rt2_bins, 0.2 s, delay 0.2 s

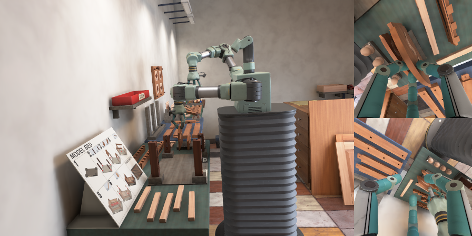R 363 -323 340, 0 0 -100, 0 100 0, 52, tips 0 -34 147, 29 17 147, -29 17 147. L 458 -135 140, 0 0 -100, 100 1 0, 14, tips 0 16 146, 11 -8 145, -12 -8 145. Base. Camera 239 1597 506, 13 -98 -17, -99 -12 -8

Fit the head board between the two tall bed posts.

0 128 128 128 128 128 128 161 128 128 128 128 128 128 128 128 128 128 128 143 128 128 128 255 128 127 128 130 128 129 126 128 129 128 128 128
